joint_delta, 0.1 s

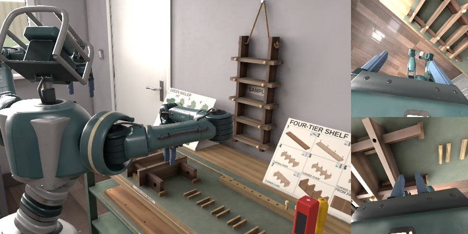R joints 98 49 -99 113 -87 84 87, 421 -190 121, 1 1 -100, -41 -91 -2, 28. L joints 148 46 -124 98 -52 98 -138, 408 254 356, 0 0 -100, 0 -100 0, 110. Torso joints 351. Base. Camera -585 -759 643, 84 45 -28, 47 -88 0

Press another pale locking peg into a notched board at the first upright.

R507588490502496507415500 L500499500499500501500500 B500500500
